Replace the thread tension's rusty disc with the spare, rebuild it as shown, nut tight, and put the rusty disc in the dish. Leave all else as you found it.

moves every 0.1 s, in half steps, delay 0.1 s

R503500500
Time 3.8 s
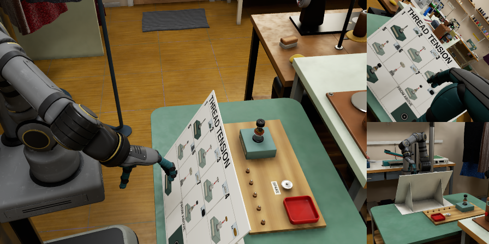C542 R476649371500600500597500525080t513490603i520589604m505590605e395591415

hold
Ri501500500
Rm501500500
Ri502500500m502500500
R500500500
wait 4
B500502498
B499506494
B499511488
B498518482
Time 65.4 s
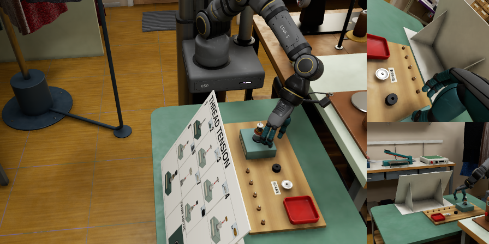C542 R558680434500600499423500436035t512516604i520563605m505563605e544607520

R465490577503462500500
R476512552503464500500
R488518527503474500500
hold
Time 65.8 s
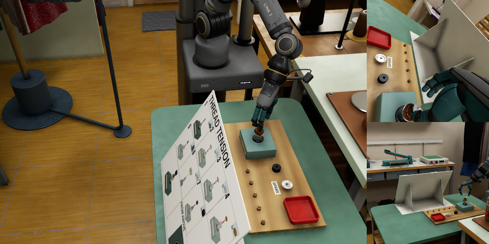C542 R552676447500600500438499422035t512516604i520563605m505563605e536596534

R496506504
hold
hold
hold
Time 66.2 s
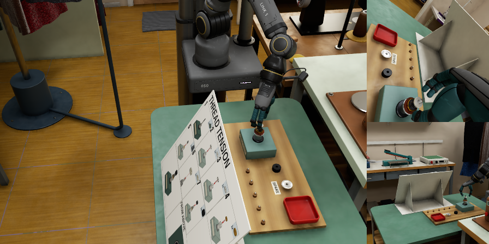C542 R551678449500600500443500418035t512516604i520563605m505563605e535595535

R497510497t501504500i500497500m500497500
R498518496499500499500t501509500i500491500m500491500
R498522496t501502500i500498500m500499500
R500518497t500506499i499497499m500497499
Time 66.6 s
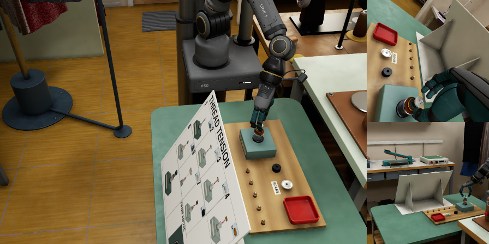C542 R551679448500600500443500418025t513521604i520558605m505558606e535595535

R499510499t500503500i500496500m500496500
hold
Rt500503500m500495500
Rt499500500i500499500m500499500
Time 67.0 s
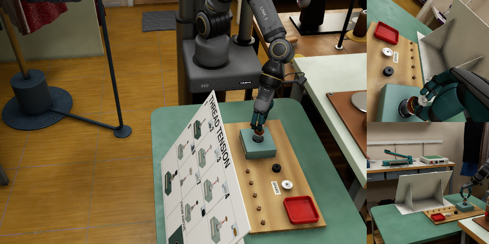C542 R551681448500600500443500418019t513524604i520555605m505555605e535596534

Rt500505499i499497499m500497499
Rt500501500i500498500m500499500
R499494499t500501500
R499490499t500505499i500497499m500498499
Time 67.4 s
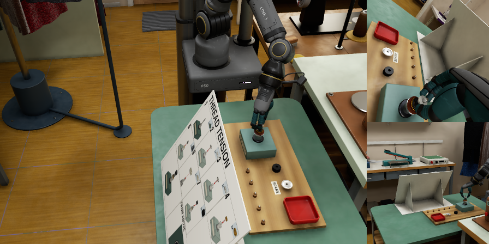C542 R551681448500600500443500418014t513526604i520553605m505552605e535596534

R499482499t501509497i499495498m500495498
R497476500
R499468501t501509498
R498464496i499496499
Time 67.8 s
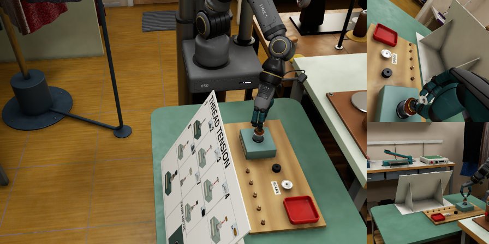C542 R551678448500600500443500418011t513527604i520551605m505551605e535595534

R495464473
R489470442
R482486408t501508498
R476504380t500506498
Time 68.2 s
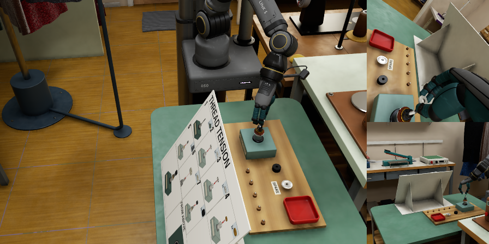C542 R550673443500600500443500418011t513528604i520552605m505551605e534595534

R474522365t500505498i500497499m500497499e510566396
R473538358t500504498
R471552359
R473566366t501508498i499496499
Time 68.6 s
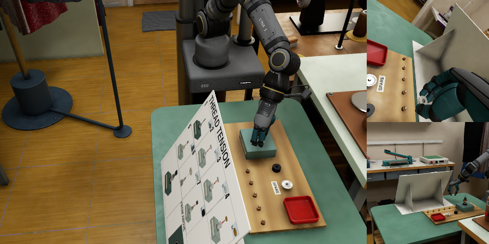C542 R547675426500600501442500418011t513527604i520551605m505551605e537604519

R475584382t501509498m500496499
R479598403
R486598434
R491586463
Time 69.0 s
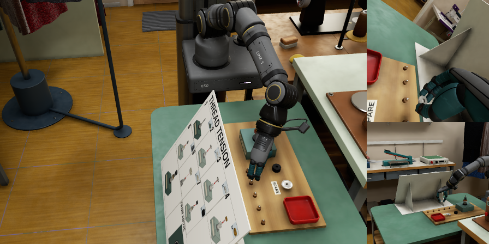C542 R543689405500600501442501418011t513528604i520552605m505551605e537623503

R495558485t500507498
Rt500506498i500496499
Rt500505498i500497499m500497498
R500504500t500505499m500497499
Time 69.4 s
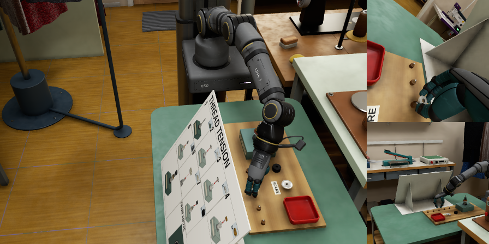C542 R542698402500600500443500418011t513527604i520551605m505551605e537632499

Rt500505499
Rt500508498i499497499m500496499
hold
R501504501t501507498m500497498
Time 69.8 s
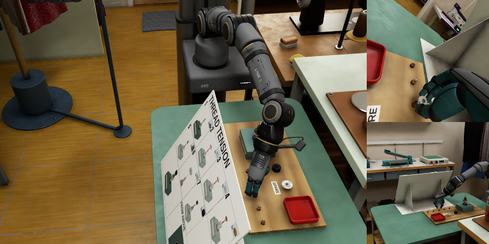C542 R543698402500600500443500418011t513527604i520551605m505551605e537632499

R503508500t501506499i500498500
R503518500t501505499m500498499
R500522500
R500518500t500502499i499499500m500499500
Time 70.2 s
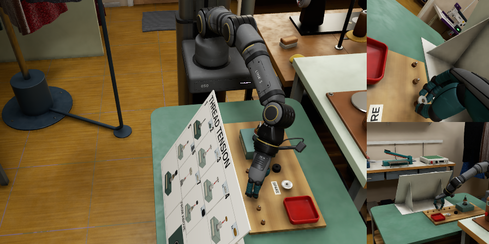C542 R543700402500600500443500418012t513527604i520552605m506551605e538633499

R499510501
hold
hold
hold
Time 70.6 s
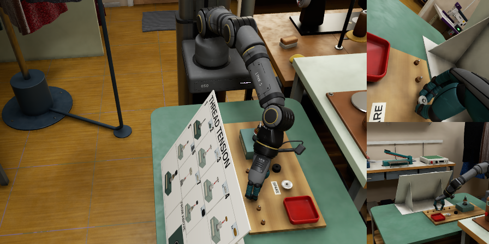C542 R543702402500600500443500418013t513526604i520552606m506551605e538634499

hold
Rt500501500i500499500m500499500
R500498500t500499500i500501500m500501500
Rt500498500i500502500m500502500
R500490500t500498500i500503500m500503500
R499480499t500497500i500503500m500503500
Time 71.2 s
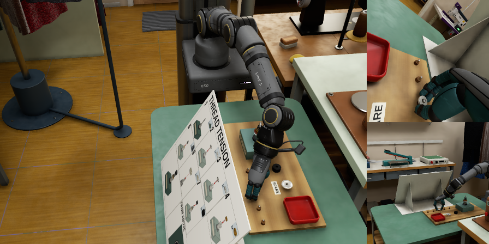C542 R543702402500600500443500418015t513525604i520553606m506552605e538633499

R499466499t500494500i500507500m500507500
R499454501t500493500i500508500m500508500
R500436511500504500500
R503424525500508500500
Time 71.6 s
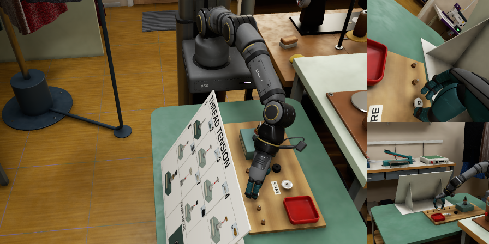C542 R543698402500600500443500418027t513520604i520559606m506559605e538632499

R510412554501512501500
R513410582500516500500
R517418610501516501500
R520430627500516500500
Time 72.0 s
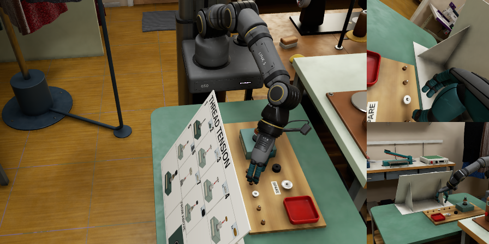C542 R544685408500600500438500421032t512517604i520563606m506562605e539621505

R522444637501516501500
R523458644503516500500e490414601
R522472645503516500500
R520488638503516500500
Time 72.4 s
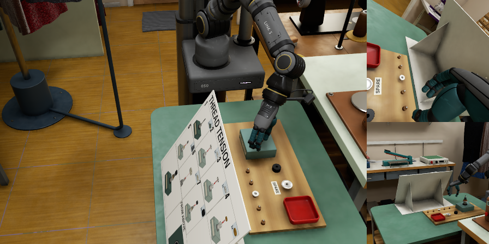C542 R548676425500600499433499426033t512517604i520563606m506562605e539605520

R515512606501516501500
R510532568501516501500
R505534535
hold
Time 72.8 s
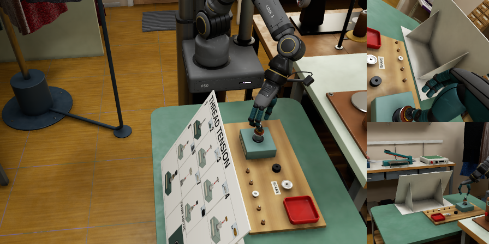C542 R551676446500600499426499433033t512517604i520563606m506562605e538598531

hold
hold
hold
R499500499
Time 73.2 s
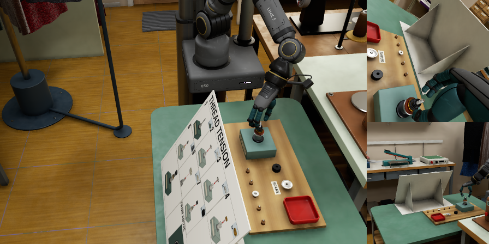C542 R551679448499600500424499435033t512517604i520563606m506562605e538598531

R499502499t500502501i500496500m500497500
R497514497501502499500t500508501i500490500m500491500
R497528497t500502500i500497500m500498500
R497532497t501507499i500496499m500496499
R499526499t500505500i500495500m500496500
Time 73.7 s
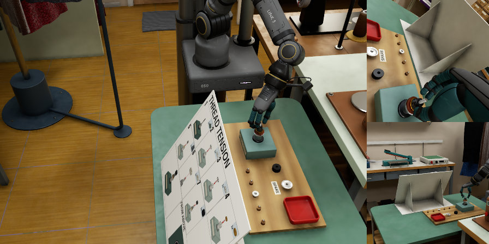C542 R551681448500600500424500435023t513521605i520557606m506557605e539598530

Rt500504500i500494500
R497506500t500503500m500495500
Rt500504499i500497499m500498499
R497502500t500508498i499496499m500497499
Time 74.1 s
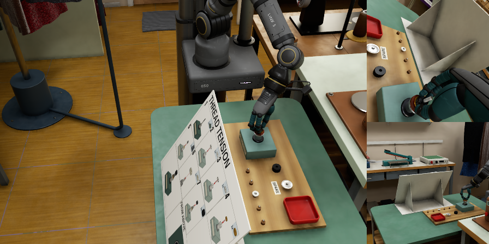C542 R551683448500600500424500435014t513526605i520551606m506553605e539599529

Rt501512497i499495498m499495498
R500500500
R499494499i499495498
R499484499
R499472499t500509497
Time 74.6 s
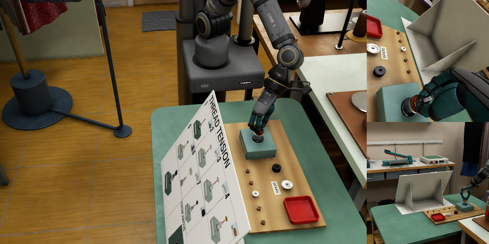C542 R551683448500600501424500435010t513528604i520550605m505551605e539599529

R497460500t500508498i500496499
R497450500t500507498m500496499
R497444494m500497499
R491454469t500506498i499497499
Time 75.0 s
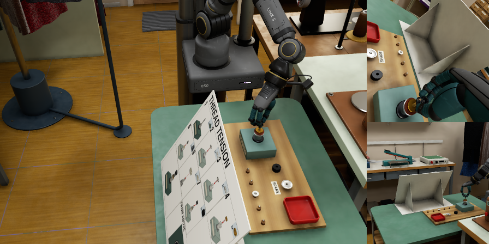C542 R551677448500600500424500435010t513528604i520550605m505551605e538598531

R483470437t500504498i499498499m501498499
R474498403t500503499i499499500m501499500
R466522379
R463548371t501506498i500497499m500497499
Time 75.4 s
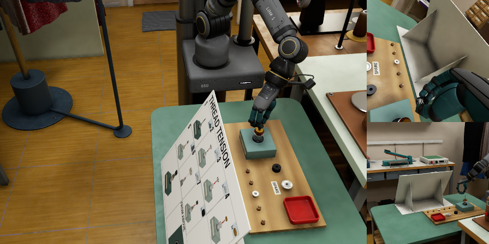C542 R549673438500600501424501436011t512527604i520550605m506552605e538600527

R463568371t501508498i499495499m499496498
R468588386t501509498m499495498
R472602404
R481600435t501508498
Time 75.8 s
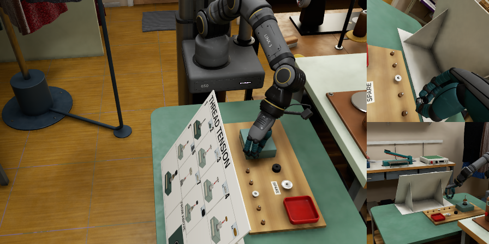C542 R543684419500600502423501436010t512528604i520550606m505551605e540613512

R488586464t501506499i500497499m500498499
R494558483t501504499
Rt501503499i500498499m501499499
Rt501502499m501499500
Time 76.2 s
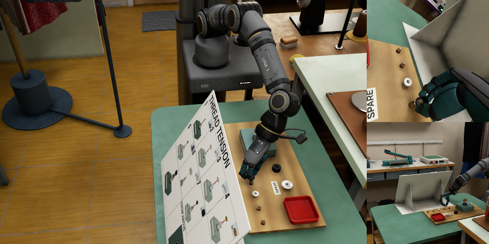C542 R542696413500600501424500435010t512528605i520550606m505551605e541624504

R500504500499500499500i499499499
Rt500502500
Rt500503499
Rt501504499i500498500
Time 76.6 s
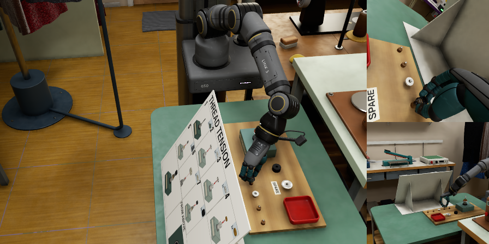C542 R542697413500600500424500436011t513527605i520550605m506551605e541625503

R500502500t501505499
R501504499
R501512499t500504499m500498499
R501518499
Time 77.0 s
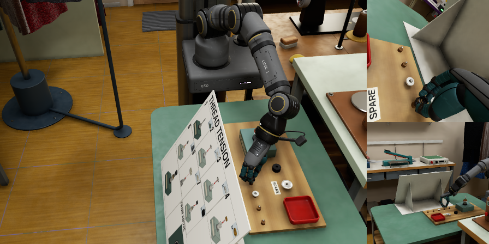C542 R542698412500600500424500435011t513528604i520551606m506551606e541625503

R500516500t500502499m500499499
hold
hold
hold
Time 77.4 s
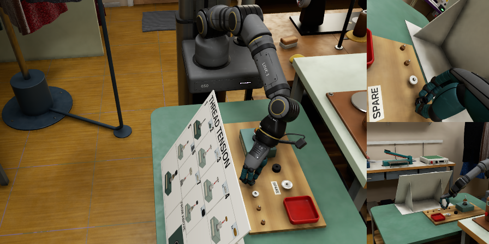C542 R542700412500600500424500435011t513527604i520550606m506551605e542626503

Rt501504499
Rt501506499i499497499m500498499
Rt501504499i499498499
Rt500501500i500499500m500499500
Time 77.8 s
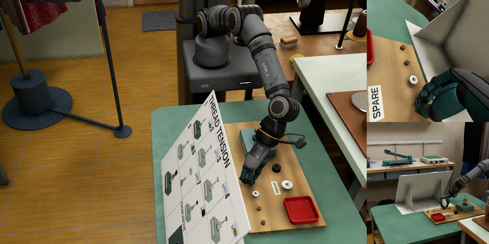C542 R542700412500600500424500435011t513527604i520550606m506551605e542626503

Rt500499500i500501500m500501500
R499500499499500501500t500498500i500502500m500502500
R499498499t500498500i500502500m500503500
R500494500t500497500i500503500m500503500
